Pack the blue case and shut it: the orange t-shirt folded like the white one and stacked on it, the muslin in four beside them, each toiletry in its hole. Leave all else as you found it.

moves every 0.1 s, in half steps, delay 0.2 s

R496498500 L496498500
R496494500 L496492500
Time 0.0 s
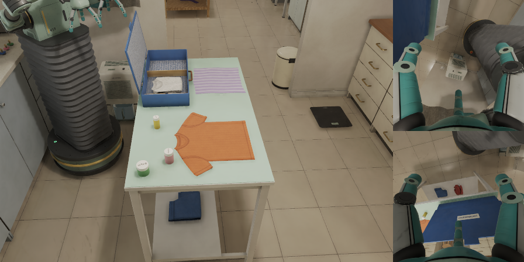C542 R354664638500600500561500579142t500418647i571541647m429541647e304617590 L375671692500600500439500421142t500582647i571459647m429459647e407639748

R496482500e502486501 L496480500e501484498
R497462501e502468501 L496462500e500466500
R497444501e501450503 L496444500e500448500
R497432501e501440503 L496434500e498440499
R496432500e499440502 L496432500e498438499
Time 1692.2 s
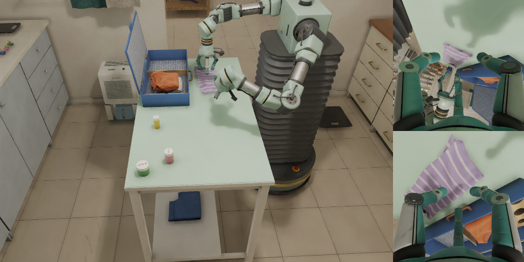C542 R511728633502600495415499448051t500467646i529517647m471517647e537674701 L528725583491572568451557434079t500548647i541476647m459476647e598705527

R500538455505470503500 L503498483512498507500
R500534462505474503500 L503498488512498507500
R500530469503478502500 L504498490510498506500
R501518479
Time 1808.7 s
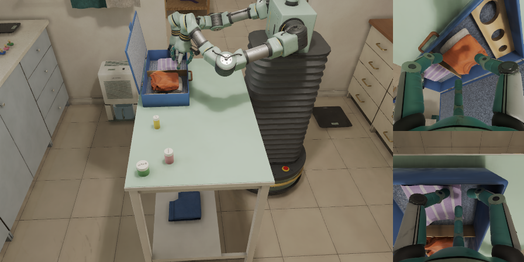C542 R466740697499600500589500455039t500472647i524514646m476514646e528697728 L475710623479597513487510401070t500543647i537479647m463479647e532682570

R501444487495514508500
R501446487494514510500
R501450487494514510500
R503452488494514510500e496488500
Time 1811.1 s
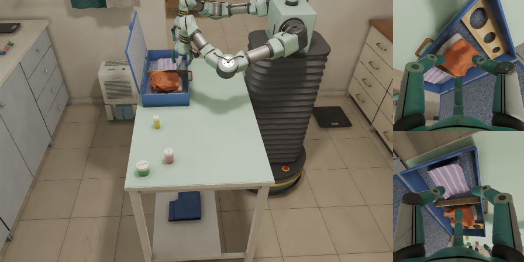C542 R471712693482598491572507431059t500462647i532519647m468519647e528685740 L475710615479597511482508402057t500537647i532482647m469482647e534683566

R582452523494508501500 L497498406494516501500t500501501i502499501m497499501e520516468
R588458525493508503500 L497498404493518503500t500501501
R595464526494508506500e535480564 L496496401492518502500
R599468526496506507500 L492500399491520504500
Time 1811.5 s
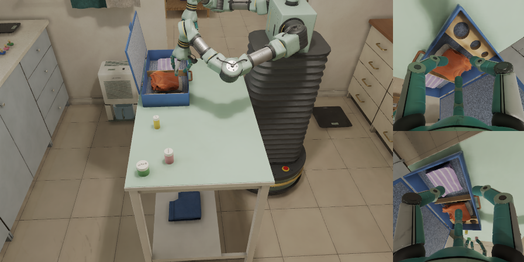C542 R483704696479597489568507427060t500462647i533519647m467519647e532679751 L474710601479597511473505404050t500534646i528484646m472484646e537684559

R602472526496506507500 L492500399489520503500
R600474525496506507500 L491504400488522504500
R600478525496506507500 L489508404488522504500
R598480524496506507500 L489512408488520504500
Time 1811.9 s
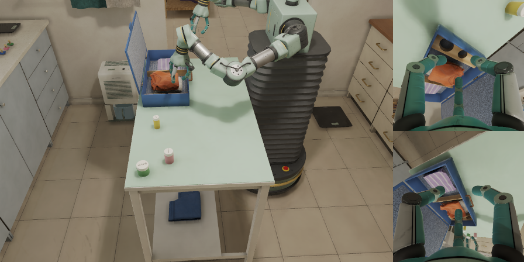C542 R498699700475596488565508425060t500462647i533519647m467519647e538674763 L472710584479597508463500407054t500535647i530483647m469483647e541685553

R595484522496504507500e541484547 L487512414490520505500e506518499
R589488520497504505500e538488540 L489512420490518505500e504518500
R584492517495504504500 L489512427491516504500e502514504
R573494515496504502500 L490512437492514502500e501510506
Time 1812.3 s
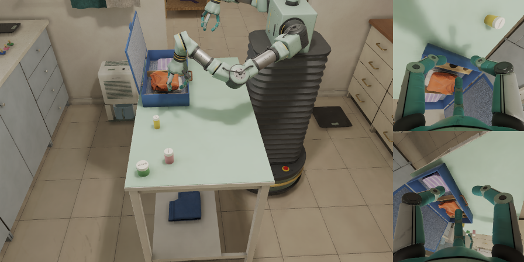C542 R513696704470594486562509422060t500462647i533519647m467519647e546670772 L470712569477597505452493413054t500535647i530483647m469483647e543687550

R563494513498504503500 L491508447493512503500
R544496509 L496504465
L500502481496504502500
hold
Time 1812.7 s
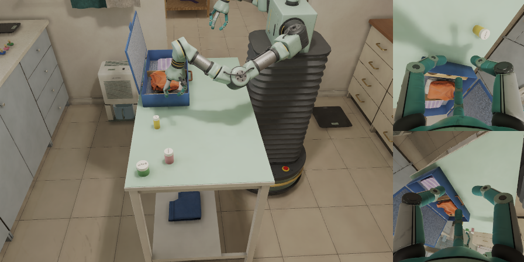C542 R525695706467593485560509421060t500462647i533519647m467519647e552668778 L467715559476597503445489417054t500535647i530483647m469483647e544689550

L503498499
hold
hold
hold
hold
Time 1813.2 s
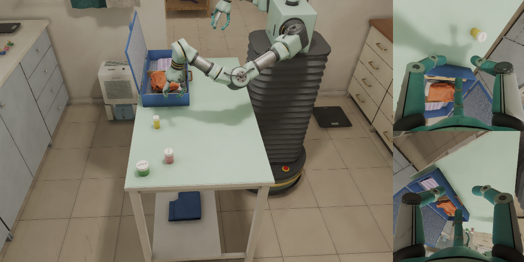C542 R527695706467593485560509421060t500462647i533519647m467519647e553667779 L467715557476597502444488418054t500535647i530483647m469483647e544689550

hold
L504496498 B499501499
L505496496 B499502497
L508496495500498500500 B499502496
L509496494 B499503495
L507498493500496500500 B498503494
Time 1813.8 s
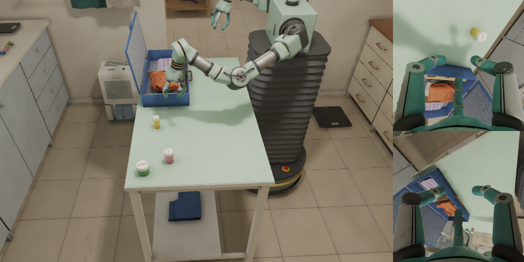C542 R527695706467593486560509420060t500462647i533519647m467519647e554667779 L467715558476597502444488418054t500535647i530483647m469483647e544689550

L509498489500496500500 B497504492
L512498489500496500500 B497505492
L513496487500496500500 B497505491
L512496484500494500500 B497505490
